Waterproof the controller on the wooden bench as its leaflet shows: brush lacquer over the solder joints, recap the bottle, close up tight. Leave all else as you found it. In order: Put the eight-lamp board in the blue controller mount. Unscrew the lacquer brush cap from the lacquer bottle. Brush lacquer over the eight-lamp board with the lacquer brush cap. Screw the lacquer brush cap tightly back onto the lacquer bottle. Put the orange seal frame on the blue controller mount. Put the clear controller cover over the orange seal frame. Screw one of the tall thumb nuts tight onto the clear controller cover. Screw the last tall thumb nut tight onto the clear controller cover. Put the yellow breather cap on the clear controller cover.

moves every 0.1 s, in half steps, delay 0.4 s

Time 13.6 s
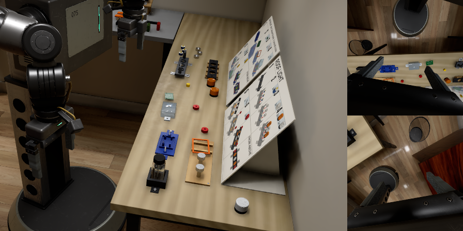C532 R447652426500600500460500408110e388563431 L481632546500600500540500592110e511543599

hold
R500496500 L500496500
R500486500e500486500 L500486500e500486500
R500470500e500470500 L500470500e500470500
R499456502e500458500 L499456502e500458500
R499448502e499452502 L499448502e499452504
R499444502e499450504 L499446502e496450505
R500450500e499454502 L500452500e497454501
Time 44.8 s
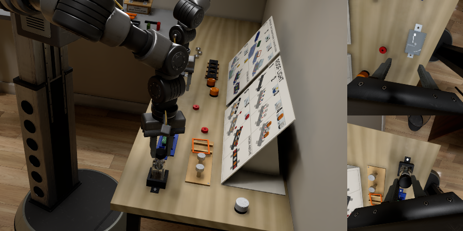C532 R510666460500600500404500472032e465562438 L523673568500600500400500509070e556573608

R513506590
R515526602e558512550
R515532602
R514534599
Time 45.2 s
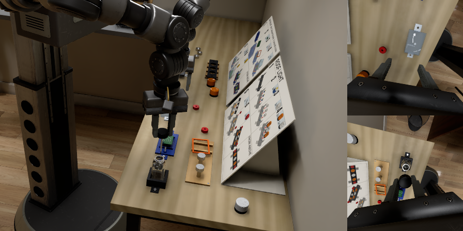C532 R510652464501600500404500472032e463553439 L523673568500600500400500509070e556573608

R512536599
R510538585
R510540568
R506536541
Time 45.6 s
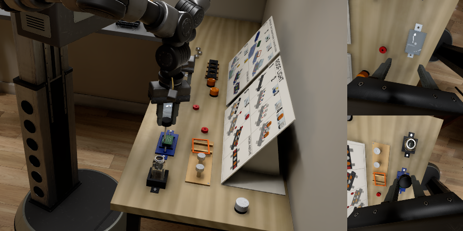C532 R513657485500600500404500472032e473554449 L523673568500600500400500509070e556573608

R502530516
R499518502
hold
hold
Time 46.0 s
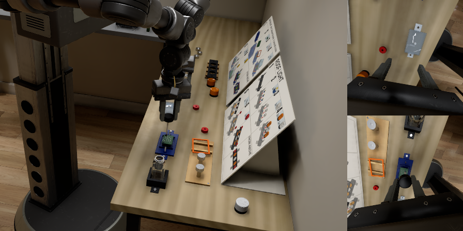C532 R515665502500600500404500472032e484561460 L523673568500600500400500509070e556573608

hold
hold
hold
hold
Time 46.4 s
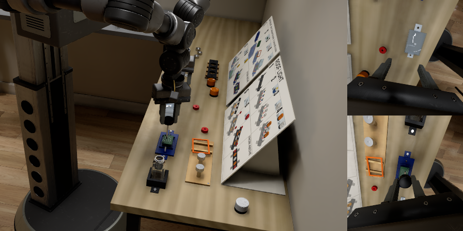C532 R515669502500600500404500472032e485565462 L523673568500600500400500509070e556573608

R498502499
R499506497
R499510497
R501510498
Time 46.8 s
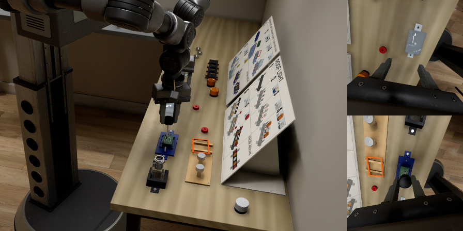C532 R515668503500600500404500472032e485565462 L523673568500600500400500509070e556573608

R500510500
R500510500
hold
R500500500
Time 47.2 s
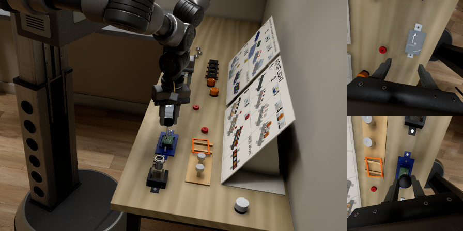C532 R515670502500600500404500472032e485566461 L523673568500600500400500509070e556573608

hold
hold
hold
hold
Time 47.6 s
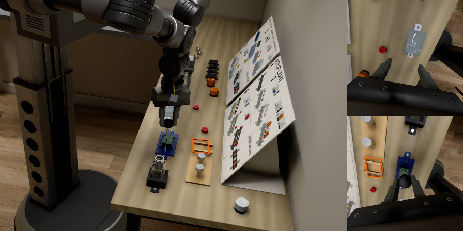C532 R515671502500600500404500472032e486567461 L523673568500600500400500509070e556573608

hold
R493500502
R490502505
R491502512
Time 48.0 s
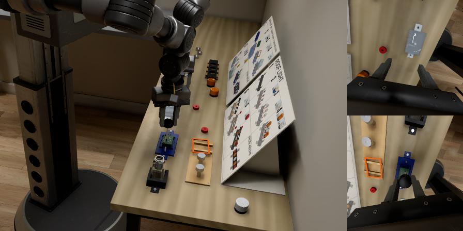C532 R515671502500600500404500472032e485567461 L523673568500600500400500509070e556573608

R497502518
R501502520
R503502520
R503502520
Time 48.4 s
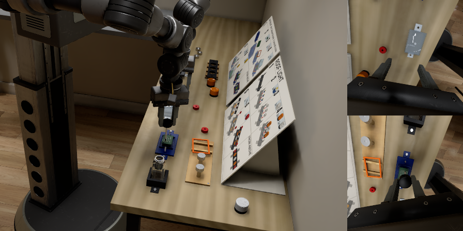C532 R514671503501600500404501472032e485567461 L523673568500600500400500509070e556573608

R505502521
R508502514
R511502506
R508502495
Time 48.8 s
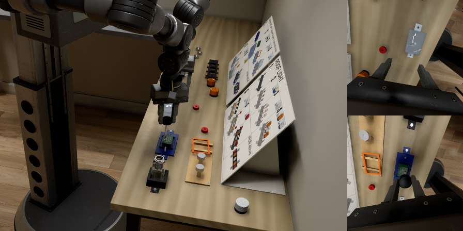C532 R514671506500600500404500472032e487567464 L523673568500600500400500509070e556573608

R503502486
R498502478
R496502477
R496502477
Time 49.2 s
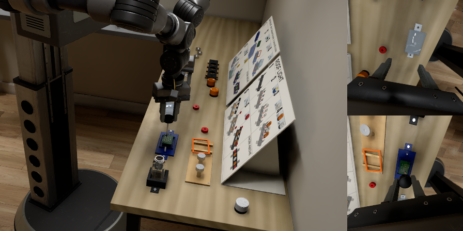C532 R516671509500600500404500472032e488567466 L523673568500600500400500509070e556573608

R499502480
R504502484
R508502490
R508502501
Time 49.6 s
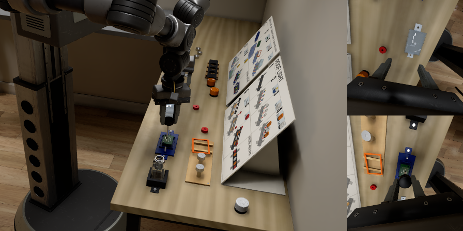C532 R516671505500600500404500472032e487567463 L523673568500600500400500509070e556573608

R506502511
R506502519
R505502521
R505502521
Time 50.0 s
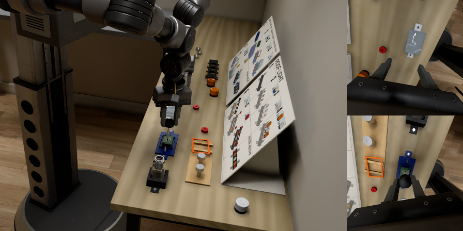C532 R516671503500600500404500472032e486567462 L523673568500600500400500509070e556573608

R504502519
R507502515
R512502509
R509502499
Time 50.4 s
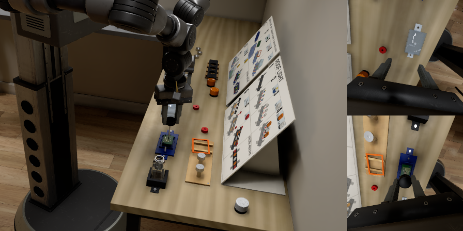C532 R517671506500600499404500472032e487567465 L523673568500600500400500509070e556573608

R503502486
R499502480
R496502477
R495502479
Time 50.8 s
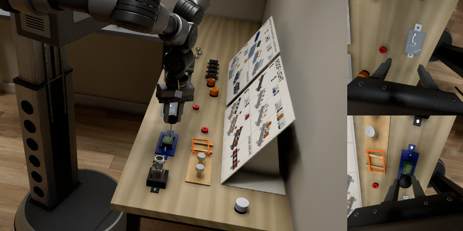C532 R519671508500600500404500472032e489568467 L523673568500600500400500509070e556573608

R495502479
R493502485
R489502489
R482502495
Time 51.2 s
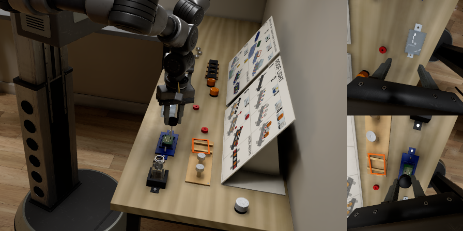C532 R519671505500600501404501472032e487568465 L523673568500600500400500509070e556573608

R480502501
R485502507
R489502511
R494502517
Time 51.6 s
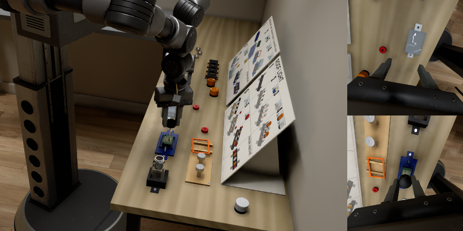C532 R517671502501600500404501472032e486567462 L523673568500600500400500509070e556573608

R498502521
R503502520
R505502521
R506502519
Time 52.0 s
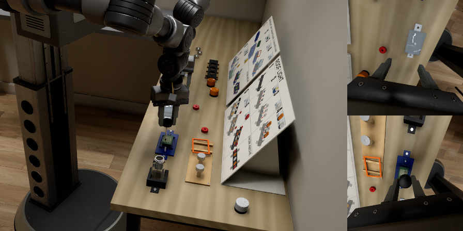C532 R514671503500600500404500472032e486567462 L523673568500600500400500509070e556573608

R507502515
R514502508
R516502502
R517502496
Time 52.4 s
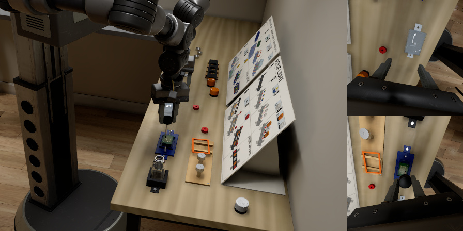C532 R515671507500600500404500472032e487568464 L523673568500600500400500509070e556573608

R516502491
R509502486
R503502482
R500502478
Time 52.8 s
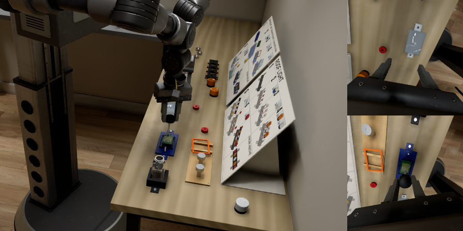C532 R517671509500600500404500472032e488568467 L523673568500600500400500509070e556573608

R498502478
R498502478
R495502479
R492500486
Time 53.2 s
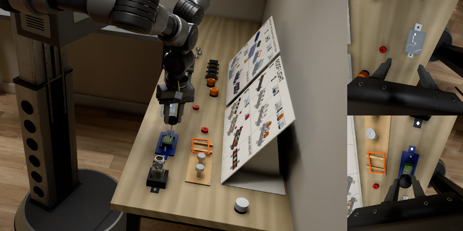C532 R519671506500600500404500472032e488568466 L523673568500600500400500509070e556573608

R490496492
R497488497
R504480500
R506484500
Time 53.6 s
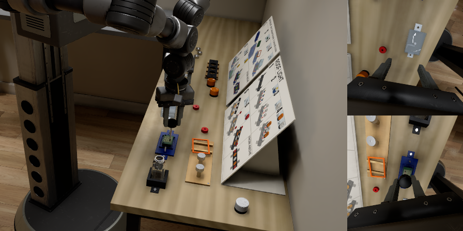C532 R518671502500600500404500472032e486568463 L523673568500600500400500509070e556573608

hold
hold
hold
R498484489
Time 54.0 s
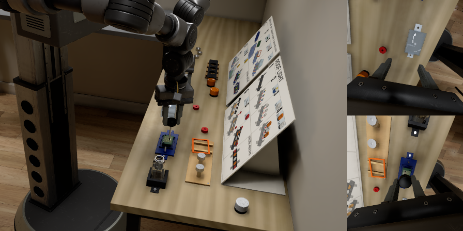C532 R518668501500600500404500472032e485566462 L523673568500600500400500509070e556573608

R495466474
R488456448
R482456425e456460451
R480458407e445458443
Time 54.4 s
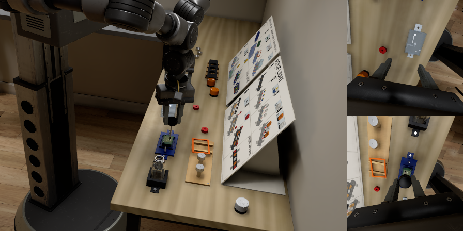C532 R518668501500600500404500472032e485565462 L523673568500600500400500509070e556573608

R480460400
R478464400
R479468402
R480478407
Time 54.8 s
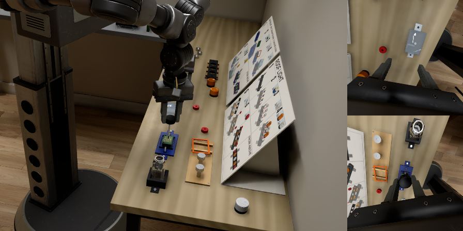C532 R516659489501600500404500472032e479559454 L523673568500600500400500509070e556573608

R483492421
R489514449
R497534480
R501548498
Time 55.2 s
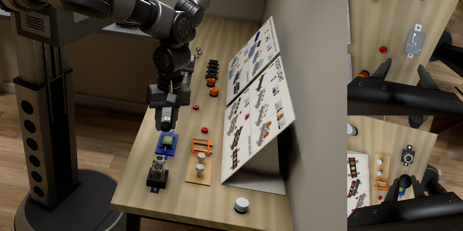C532 R512652469500600500404500472032e467552443 L523673568500600500400500509070e556573608

R501550503
R499548502
R498546499
R498540499
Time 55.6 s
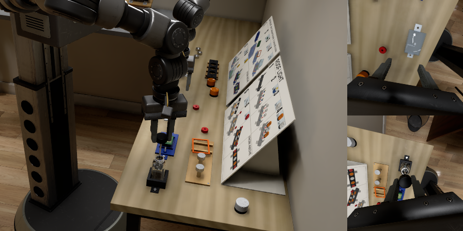C532 R510655460500600500404500472032e461554438 L523673568500600500400500509070e556573608

R500530500
R501518503
hold
hold
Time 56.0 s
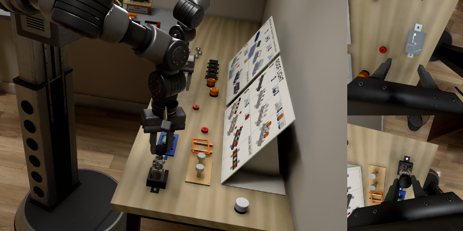C532 R510666460500600500404500472032e464561438 L523673568500600500400500509070e556573608

hold
hold
hold
R500502500
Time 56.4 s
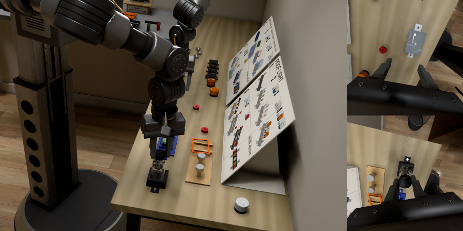C532 R510669460500600500404500472032e465564438 L523673568500600500400500509070e556573608

hold
R498506499
R498510499
R498512499
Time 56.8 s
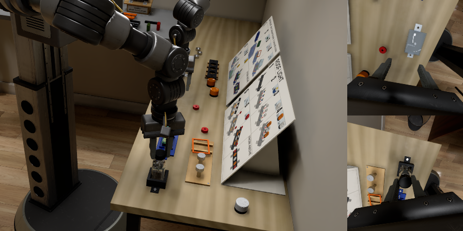C532 R510669460500600500404500472032e465564438 L523673568500600500400500509070e556573608

R500510500
R502510501
R500510500
R500506500
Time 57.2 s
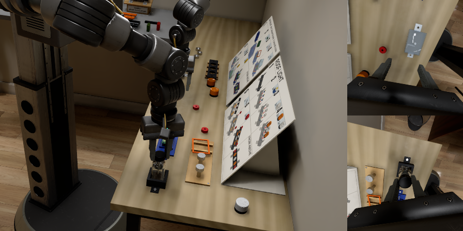C532 R510671460500600500404500472032e465565438 L523673568500600500400500509070e556573608

hold
hold
R500502500500542500500e500502500
R500502500500586500500
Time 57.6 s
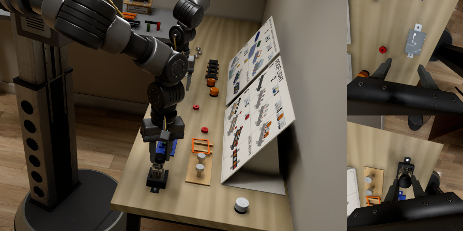C532 R510673460500600500404500472032e465567438 L523673568500600500400500509070e556573608

R498502499500606500500
R498502499500610500500
R498502499500610500500
R500502500500610500500
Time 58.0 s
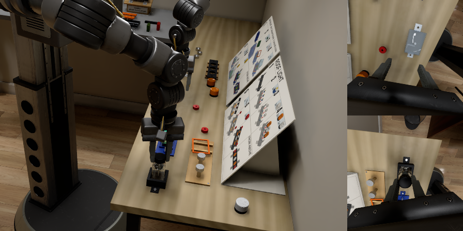C532 R510673460500600500400500491032e465567438 L523673568500600500400500509070e556573608

R500502500500608500500
R500502500500608500500e494518493
R500502500500606500500
R500502500500608500500
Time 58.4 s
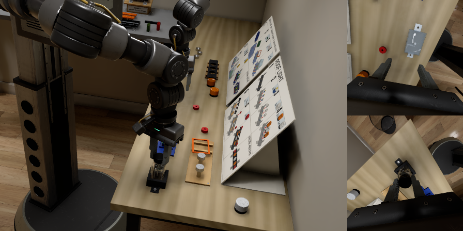C532 R510673460500600500422500563032e463571436 L523673568500600500400500509070e556573608

R500502500500608500500
R500502500500608500500
R500502500500608500500e494512498
R500502500500610500500
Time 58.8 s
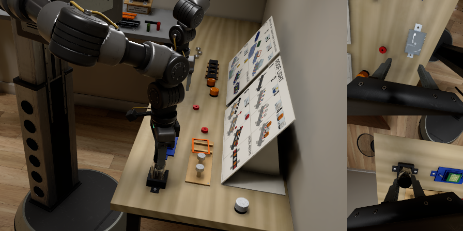C532 R510673460500600500489500599032e462575435 L523673568500600500400500509070e556573608

R500502500500610500500e500500500
R500502500500608500500
R500502500500606500500
R500502500500608500500e500500500
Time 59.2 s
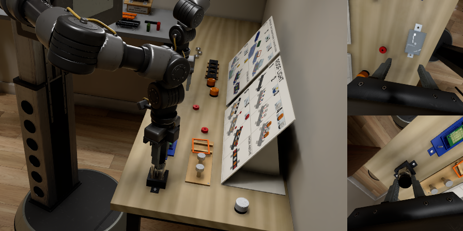C532 R510673460500600500561500579032e461579434 L523673568500600500400500509070e556573608

R500502500500608500500e504494501
R500502500500608500500
R500502500500608500500e498500499
R500502500500608500500
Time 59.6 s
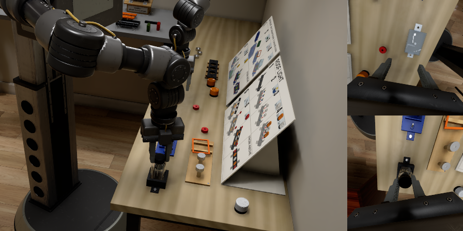C532 R510673460500600500599500513032e461581434 L523673568500600500400500509070e556573608

R500502500500608500500e504500501
R500502500500608500500e504494501
R500502500500610500500
R500502500500608500500e498504499
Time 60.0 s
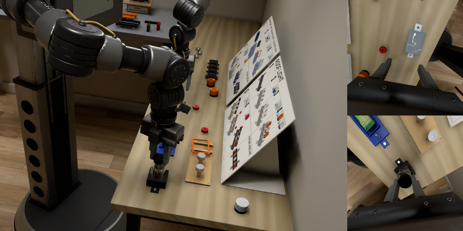C532 R510673460500600500586500448032e461580434 L523673568500600500400500509070e556573608

R500502500500608500500e504498501
R500502500500602500510
R500502500500566500500
R500502500500528500500
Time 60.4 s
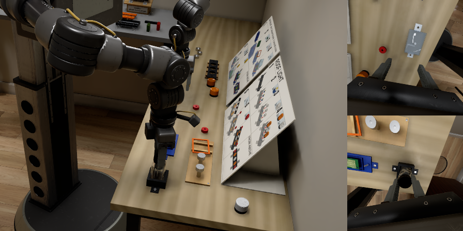C532 R510673460500600500515500401032e461580434 L523673568500600500400500509070e556573608

hold
R500498500500494500500
R500498500500460500500
R500498500500426500500e507482503
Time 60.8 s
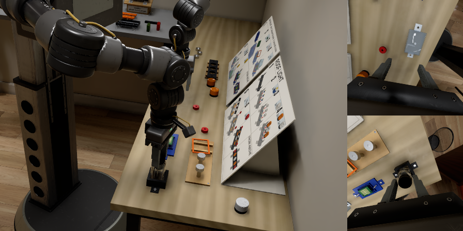C532 R510674460500600500459500409042e461581434 L523673568500600500400500509070e556573608

R499500502500410500500
R500500500500406500500
R500500500500408500500
R500498500500406500500e507478503
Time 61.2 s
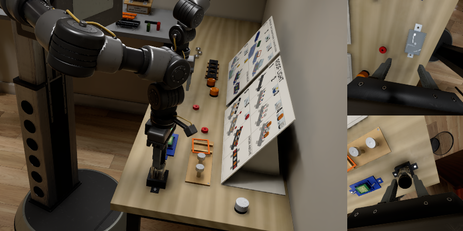C532 R510674460500600500475500403042e461581434 L523673568500600500400500509070e556573608

R500498500500406500500
R500500500500406500500
R498500499500406500500
R500500500500414500500
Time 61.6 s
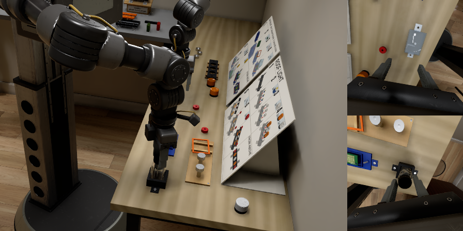C532 R510674460500600500541500409042e462577434 L523673568500600500400500509070e556573608

R500500500500444500500
R500500500500478500500
hold
R499500502500500500482
